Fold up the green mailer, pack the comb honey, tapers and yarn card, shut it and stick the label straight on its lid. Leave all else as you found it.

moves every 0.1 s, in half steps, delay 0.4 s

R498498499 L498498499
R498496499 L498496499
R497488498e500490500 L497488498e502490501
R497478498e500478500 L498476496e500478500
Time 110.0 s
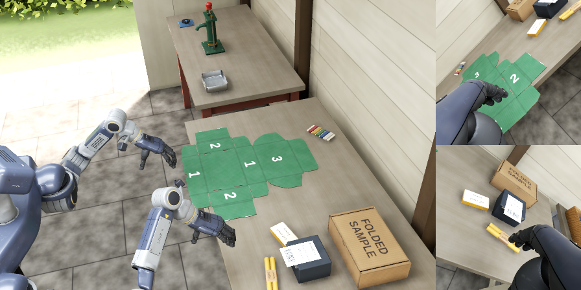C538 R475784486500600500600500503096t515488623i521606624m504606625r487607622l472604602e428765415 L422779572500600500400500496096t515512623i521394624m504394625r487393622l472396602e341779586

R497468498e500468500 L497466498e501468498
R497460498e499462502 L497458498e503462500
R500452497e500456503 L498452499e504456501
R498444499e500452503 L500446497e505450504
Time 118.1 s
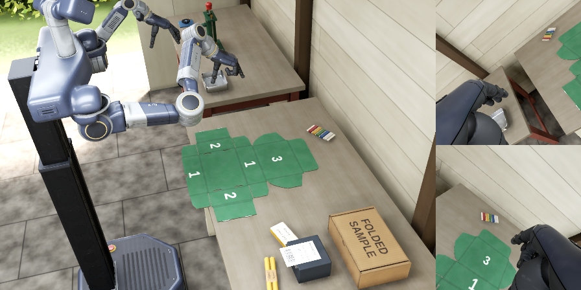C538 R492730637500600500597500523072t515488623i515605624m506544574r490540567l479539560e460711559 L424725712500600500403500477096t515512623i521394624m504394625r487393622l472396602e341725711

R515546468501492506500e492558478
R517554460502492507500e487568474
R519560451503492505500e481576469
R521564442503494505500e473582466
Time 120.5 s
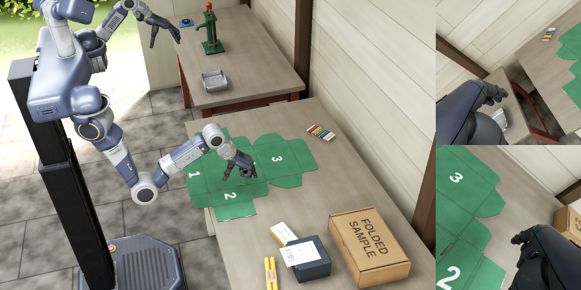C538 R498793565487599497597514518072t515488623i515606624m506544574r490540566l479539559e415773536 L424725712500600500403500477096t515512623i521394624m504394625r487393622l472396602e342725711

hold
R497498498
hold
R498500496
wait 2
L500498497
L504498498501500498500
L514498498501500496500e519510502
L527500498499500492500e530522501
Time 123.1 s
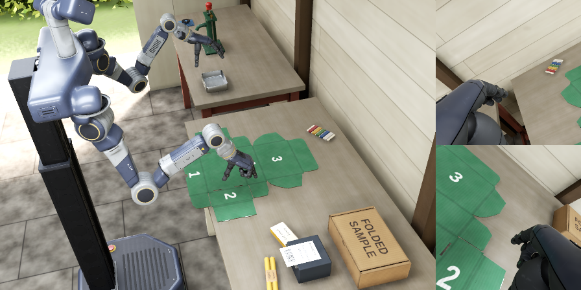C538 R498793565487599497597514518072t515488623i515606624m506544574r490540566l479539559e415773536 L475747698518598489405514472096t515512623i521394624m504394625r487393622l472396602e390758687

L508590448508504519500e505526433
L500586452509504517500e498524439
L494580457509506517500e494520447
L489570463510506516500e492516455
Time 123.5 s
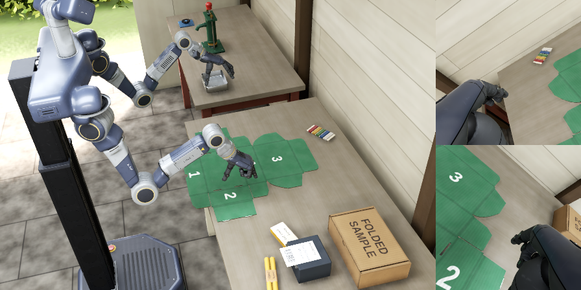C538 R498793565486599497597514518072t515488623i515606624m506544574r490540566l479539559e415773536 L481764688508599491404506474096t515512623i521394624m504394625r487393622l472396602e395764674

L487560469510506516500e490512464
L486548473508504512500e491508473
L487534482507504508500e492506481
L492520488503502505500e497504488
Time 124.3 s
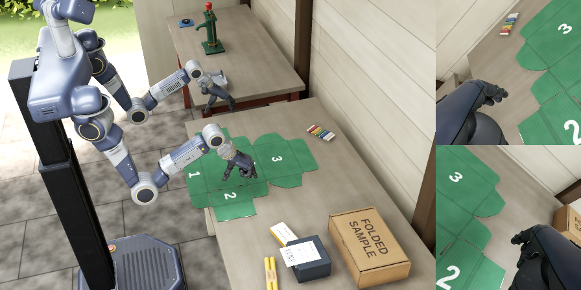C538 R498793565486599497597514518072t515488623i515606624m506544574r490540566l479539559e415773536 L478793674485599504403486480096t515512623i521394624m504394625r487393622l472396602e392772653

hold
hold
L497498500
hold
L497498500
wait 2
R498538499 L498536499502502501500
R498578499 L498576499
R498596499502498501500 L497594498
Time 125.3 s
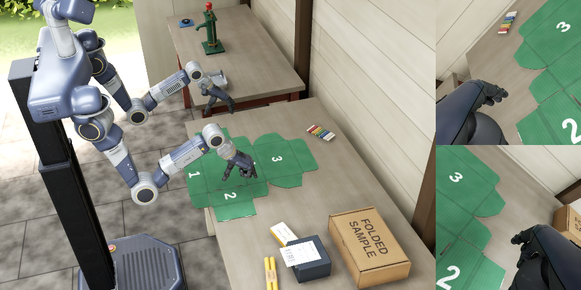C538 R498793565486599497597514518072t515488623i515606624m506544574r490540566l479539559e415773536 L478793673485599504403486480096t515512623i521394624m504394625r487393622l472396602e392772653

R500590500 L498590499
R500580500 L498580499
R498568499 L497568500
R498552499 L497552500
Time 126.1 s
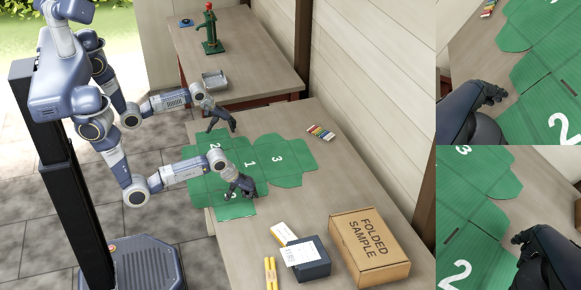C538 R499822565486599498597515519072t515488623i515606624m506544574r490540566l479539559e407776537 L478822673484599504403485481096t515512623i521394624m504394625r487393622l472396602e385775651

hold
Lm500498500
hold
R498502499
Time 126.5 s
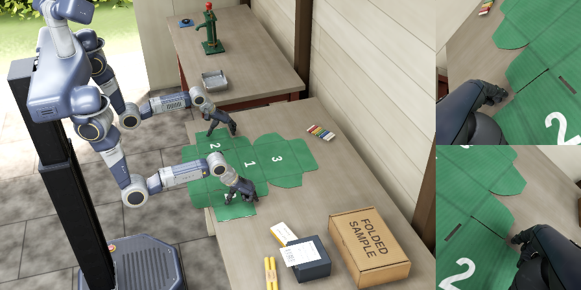C538 R498824565486599498597514519072t515488623i515606624m506544574r490540566l479539559e406776537 L478823673486599505403487481096t515512623i521394624m504395625r487393622l472396602e384775650

R500506500 Lm500497500
R500506500
R497506500 L497506500m501497501
Lm501497501
hold
Lm500496500
R492506504 L493506492m500495500
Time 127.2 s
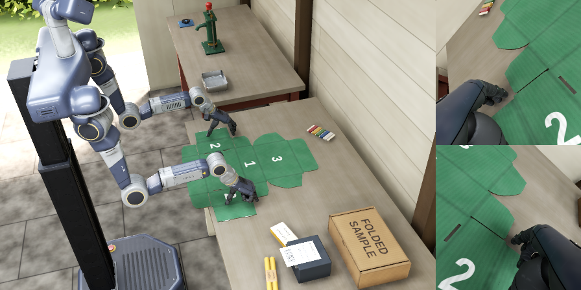C538 R499824565487599498597513519072t515488623i515605624m506544574r490540566l479539559e406776537 L478823673486599505403487481096t515512623i521394624m504395625r487393622l472396602e384775650

R483504512 L487504482
R469504513 L473502476
R459502506i501497501 L458502479m502499500
R450502496500498503500 L444502483499498504500m502503500
R441502491500496503500i502495502 L430502485m501505500
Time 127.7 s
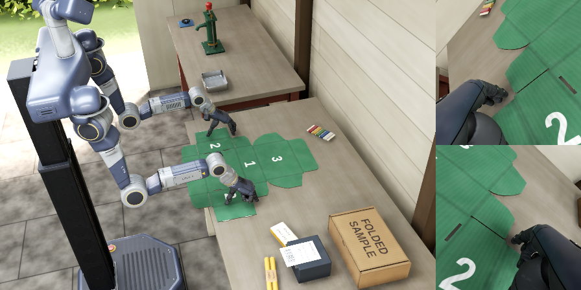C538 R498825565487599498597513519072t515488623i515607623m506544574r490540566l479539559e406776537 L478823673486599505403488481096t515512623i521394624m504394626r487393622l472396602e384775650

R443502491i502495502 L432502486499496502500m500505500
R454504494499496502500i502494502 L445502489m500504501
R470504496i501494502 L465502492i501502501m500503501
R484504497 L483502496m500503501
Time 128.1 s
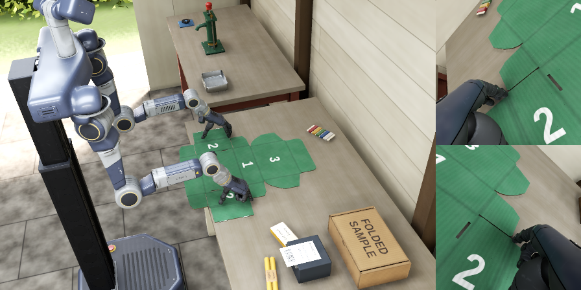C538 R491825566487599498597513519073t515488623i514608622m506544574r490540566l479539559e398778537 L471823669486599505403487480096t515512623i521393624m504388625r487393622l472396602e376777647

R497494498 L494492501
R501478496i501494502 L499476504m499503500
R492456501501500498500t500508501i500484502 L503460500499506502500m499501500
R469436513502502491500t500512501i499484496 L502454488499518502500i500499500m500499500
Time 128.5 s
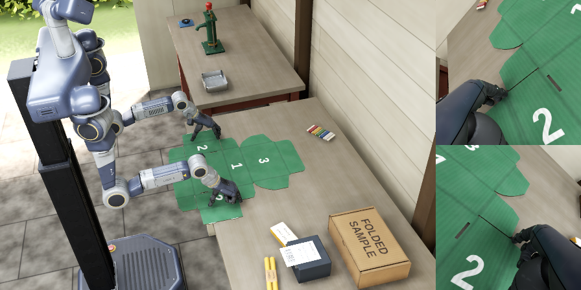C538 R482824564488599497597512521072t515488623i515607623m506544574r490540566l479539559e388778538 L459823667486599505403488478096t515512623i521394624m505392625r487393622l472396602e366778644

R441442529501504486500t500513501i499487493 L502462476497528500500
R418466542502506481500t500510497i501489483 L503476467497534498500m500499500
R404488549505506478500t500511491i501491486 L504488463497536498500
R402498549503506477500t500513483i500497493 L504494460496536499500
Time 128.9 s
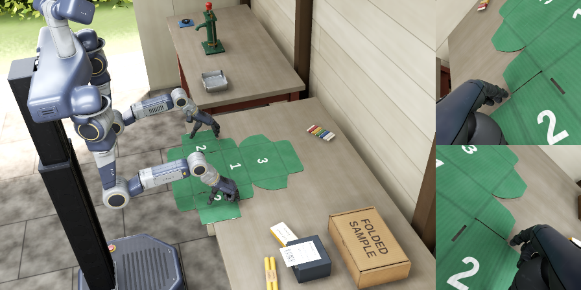C538 R480818565489599498597512521061t515493624i516594626m506544574r490540566l479539559e386778539 L460818667485599504403486482096t515512623i521395624m504395625r487393622l472396602e368778644

R402500549503508477500t501510486i500499498e376450501 L504496460496536499500
R403500551503508477500t500504492e381440507 L506496461497536498500
R408504547503506480500t499500501e393432515 L506498461497534498500
R418512542503504480500t500504500i501494498m501500498r500501498l500500499e407426523 L503500464497530500500
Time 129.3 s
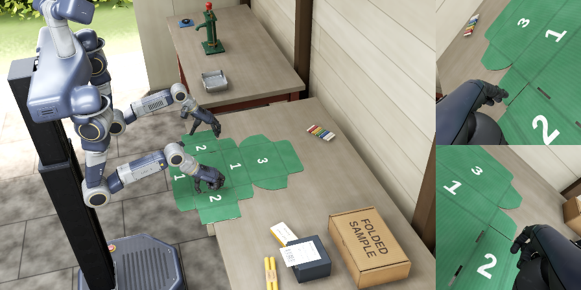C538 R466812572501600500598499518039t515507621i516578610m506544574r490540566l479539559e368776539 L461813661487599506401487504096t515512623i521396625m504394626r487393622l472396602e368778645

R426522538502504481500t500501499i500498499m501500500r500500499l500500501e429434518 L503500467497528500500
R439542531502506481500t501504498i501496499m500500498r500500498l500500499e463464498 L505500468497530498500
R454562522504506483500t500499499i499503501m500500501r500500501l500500501e495498478 L505498465497530498500
R472570513503502487500t500499499e519520469 L504498463497530500500
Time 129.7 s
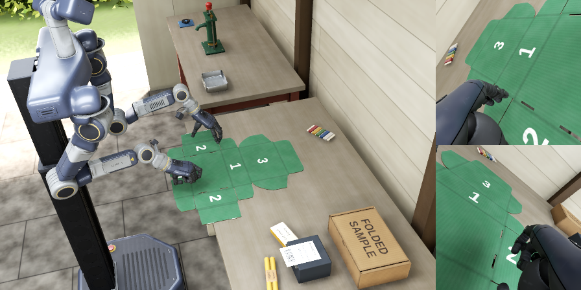C538 R446812583518598502598482512030t516515608i516577608m506544574r490540566l479539559e342763541 L462813652490599507405489530096t515512623i521396625m504394626r487393622l472396602e370778646

R489566504e530528478 L506500461497534500500
R498548499i500501500e524522489 L507500459497536498500
Re511512496 L504502460497536498500
L503502461497536498500
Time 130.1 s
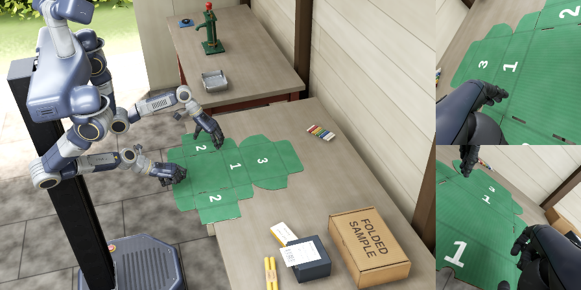C538 R432821590531595503595469508025t516518607i517574607m506544573r490540565l479539559e333755541 L463813645492599507414490551096t515512623i521396625m504394626r487393622l472396602e373778647

R498498499 L503504461496536499500
L506506461496536499500
L506510461497534498500
L503516464497534498500
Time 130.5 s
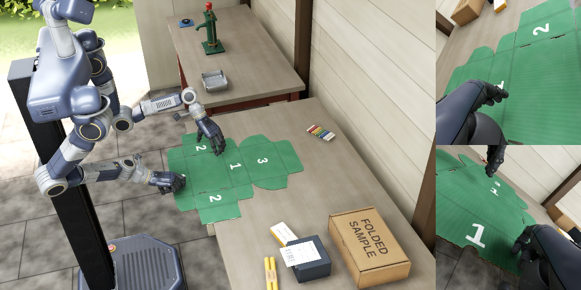C538 R431831591533594503594466508028t516517607i516577608m506544574r490540566l479539560e338759537 L465813637495600506431492572096t515512623i521396625m504394626r487393622l472396602e378777648

L504522470496536499500
L502528478497534500500
L500534487498528499500
L499538494498518499500
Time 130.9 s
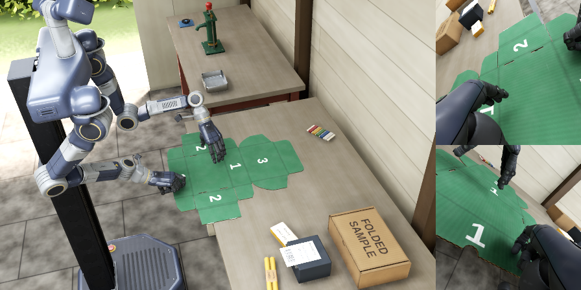C538 R431831591533594503594467508028t516517607i516577608m506544574r490540566l479539560e338759537 L466815628497600505453494588096t515512623i521396625m504394626r487393622l472396602e384776649

L500538497
L498526499
L494522501
Lm499498501
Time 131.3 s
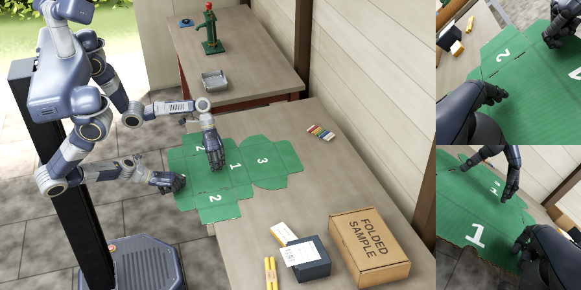C538 R431831591533594503594467508028t516517607i516577608m506544574r490540566l479539560e338759537 L467821623499600503476496597096t515512623i521396625m504394626r487393622l472396602e389774650

Lm499498501
hold
Lm498498502
hold
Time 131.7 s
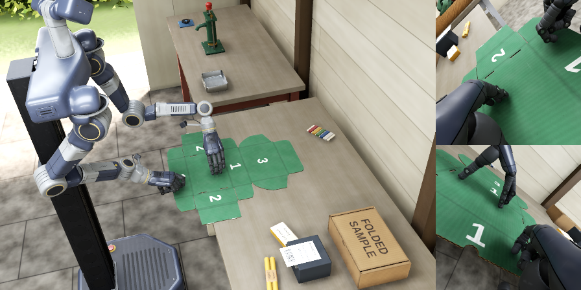C538 R431831591534594503594466508028t516517607i516577608m506544574r490540566l479539560e338759537 L468825623501600501479500598096t515512623i521396625m505395624r487393622l472396602e390773650

R503500500
Lm498498502
Lm497497502
hold
hold
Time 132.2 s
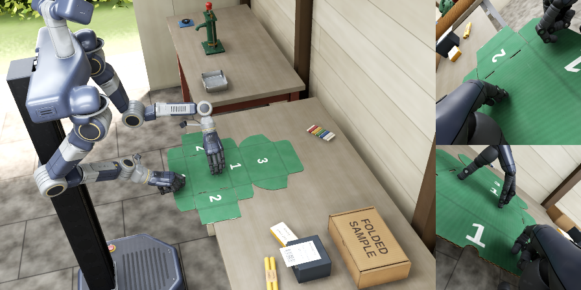C538 R431831591534594503594466508028t516517607i516577608m506544574r490540566l479539560e338759537 L468825623501600499479501598096t515512623i521396625m505394625r487393622l472396602e390773650

R524500509500502500500
R543498517500504500500e519516533
R537486512e509506530 Lm497496501
R516474505e493492518
R509464502502500501500e486488514 Lm497496500
R514460501500500503500e495496506 Lm497496500
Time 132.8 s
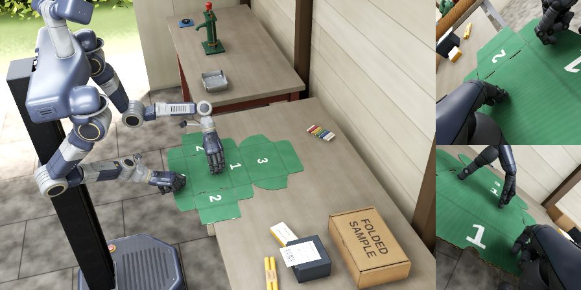C538 R433831592534594503594466507028t516517607i516577608m506544574r490540566l479539560e339760539 L467824623501600499479501598096t515512623i521396625m504395626r487393622l472396602e390773651

R523458503e506506499 Lm497496500
R529456505500498503500e511508506
R538458507502500504500t501502499e516512515 L497520498509500505500m499498501
R545462508502500504500t501502498e532524508
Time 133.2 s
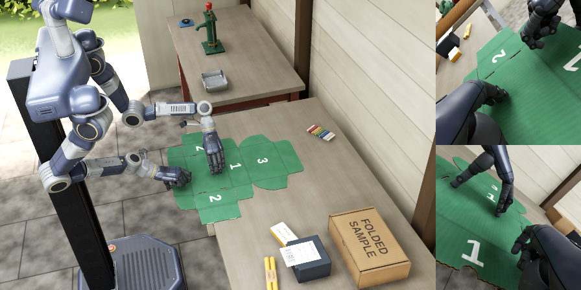C538 R438826594533594502594467506029t516516607i516577608m506544574r490540566l479539560e339760544 L467825623501600499479501598096t515512623i521396625m504394626r487393622l472396602e390773651

R549470509499500504500t502503498e549536496
R552478511499500504500e558538498 Lm501499502
R557488512 Lm501500502
R557500512500500503500
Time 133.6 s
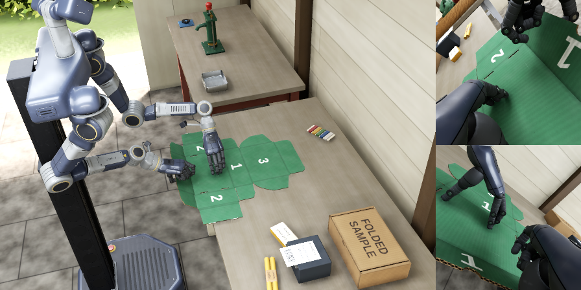C538 R443818595531595503595469506030t515515608i516577608m506544574r490540566l479539560e341762545 L468825623502600499479501598096t515512623i521396625m502392625r487393622l472396602e390773650

R551510510501500506500 Lm501500501
R543514507 Lm501501501
R533516503
R523514500 Lm502502502
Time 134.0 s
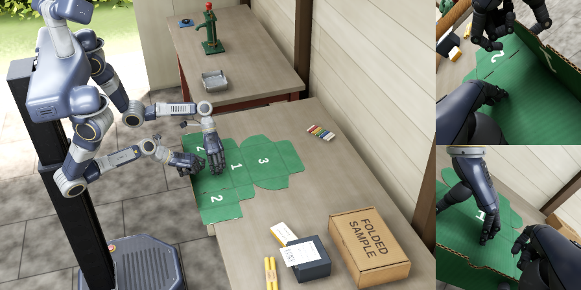C538 R454813597529596502595471506028t516517607i516577608m506544574r490540566l479539560e352769545 L468825623502600499479501598096t515512623i521396625m503392625r487393622l472396602e390773650

R513510500
R502502497t500500499 Lm502503502
R482488493 L491518498
R461476492500500497500
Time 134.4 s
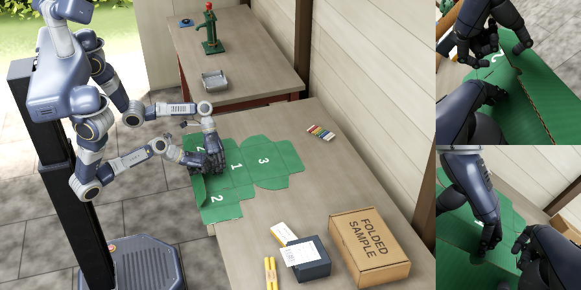C538 R463816599527596502596473507027t517518606i516577608m506544574r490540566l479539560e364774544 L468825623502600499479501598096t515512623i521396625m503392625r487393622l472396602e390773650

R443476488t499499500 Lm501504502
R434476483500500497500
R442462477500498503500t499498500
R454446471498496512500 Lm502505502
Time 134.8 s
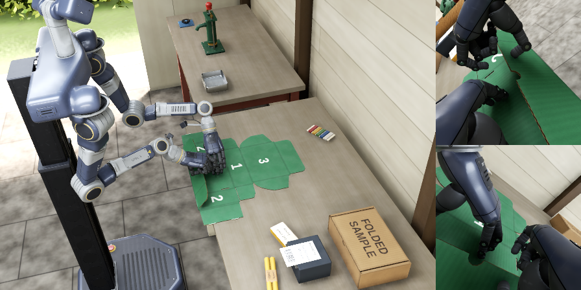C538 R462815599527596503596473507027t517518606i516577608m506544574r490540566l479539560e363774545 L468825623502600499479501598096t515512623i521396625m504392625r487393622l472396602e390773650

R463452457495492522500t500499500
R464468443496488527500 Lm502506502
R464482436496486530500 Lm502506502
R464492433496486527500 Lm502506502
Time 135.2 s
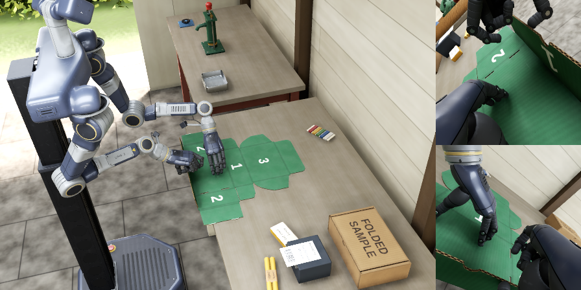C538 R449807595526596503596474508028t516517606i516577608m506544574r490540566l479539560e346765543 L468825623502600499479501598096t515512623i521396625m503392625r487393622l472396602e390773650

R462498426498490519500
R458502421498494512500 Lm502506502
R458502418
R460502422
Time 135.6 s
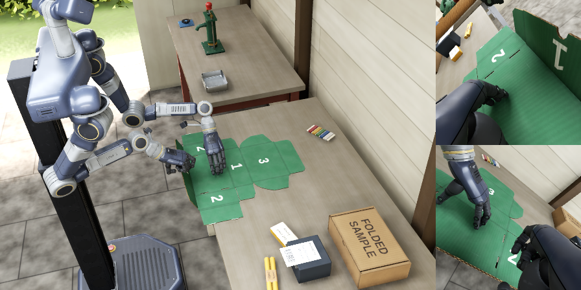C538 R441801584509600502598491515028t516517607i516577608m506544574r490540566l479539560e343763541 L468825623502600499479501598096t515512623i521396625m504392625r487393622l472396602e390773650

R475502452 Lm502507502
R491502483
Lm503507502
hold
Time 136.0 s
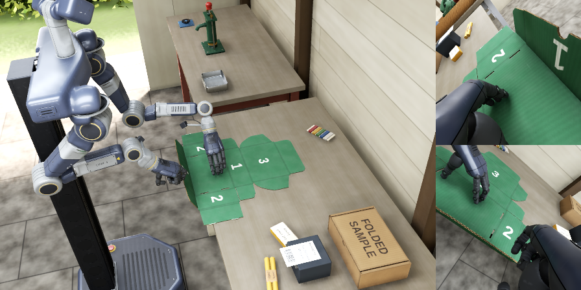C538 R432801567499600501598500521028t516517607i516577608m506544574r490540566l479539560e334755536 L468825623502600499478501598096t515512623i521396625m504392625r487393622l472396602e390773650

hold
R500500500
Rt500500501i500501502m500500501
Rt501496508i500507510m499501511r500499505l500499501 Lm502508503
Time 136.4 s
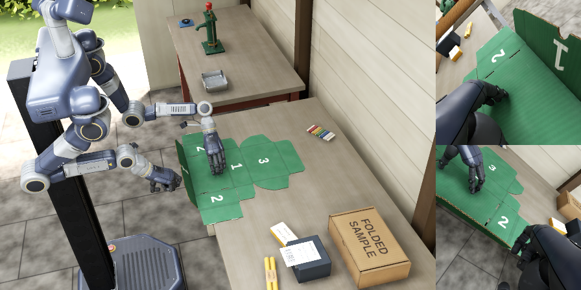C538 R429801561500600501598500521028t516517607i516577608m506544574r490540566l479539560e329749533 L468825623502600499478501598096t515512623i521396625m504393625r487393622l472396602e390773650

Rt503487515i501518516m498511532r499501524l501497513
Rt498477515i503522513m498541546r496526549l499509537
Rt498477508i504516506m499554537r496557549l494542546
Rt498486501i504507501m500544516r498558528l491562528
Rt500494499i502504500m500523502r501541505l495550505
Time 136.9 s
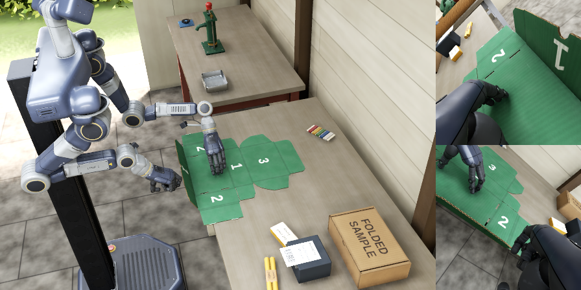C538 R429801561499600501598501521030t516516609i516579612m506544578r490540567l479539560e329750533 L468825623502600499478501598096t515512623i521396625m504393625r487393622l472396602e390773650

Rt500497499i501503499m500512499l499524494 Lm503509502
Rm500507500r500508498l501509496
Rr500503499
Rl500503498
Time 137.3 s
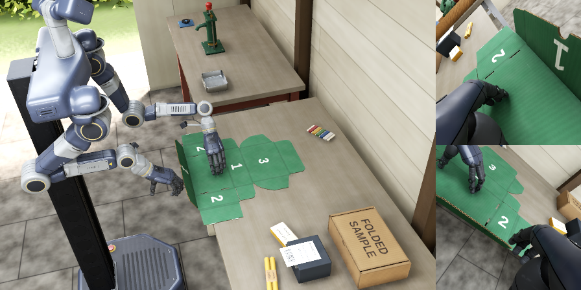C538 R429801561499600501598501521093t515490624i520603625m504594626r486588624l473576610e329750533 L468825623502600499478501598096t515512623i521396625m504393625r487393622l472396602e390773650

Rl500502499
hold
hold
hold
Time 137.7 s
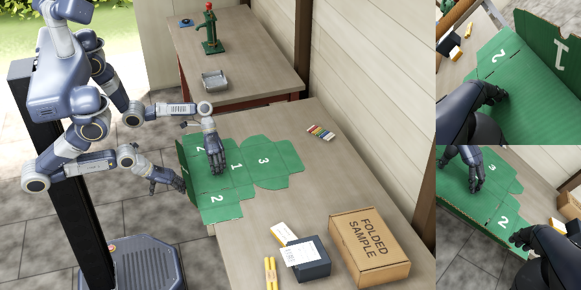C538 R429801561499600501598500521096t515488623i521605624m504606625r487606622l472602603e329750533 L469825623502600499478501598096t515512623i521396625m504393625r487393622l472396602e390773650

hold
Lm502509502
hold
hold
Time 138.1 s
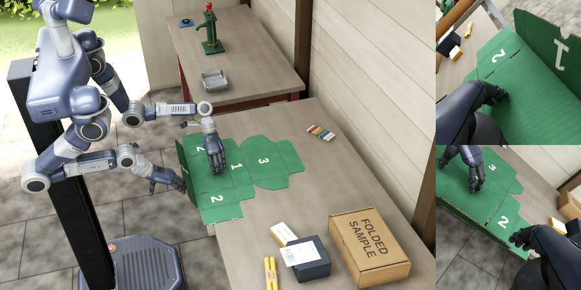C538 R429801561499600501598500521096t515488623i521605624m504606625r488606622l472604602e329750533 L468825623502600499478501598096t515512623i521396625m504393625r487393622l472396602e390773650

hold
hold
Lm502509503
hold
hold
hold
hold
Lm502510502
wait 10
Re505502478
Re509504463
R501508498t500511502i500489502m500494500r500494500l500496502e510506465
R504536495t500517502i500483502m500488500r500488500l500491505e509508479
R505562494500498500500t500516501i500485501m500488500r500488500
R502572497t500506500i500496500m500488500r500488500l500494503
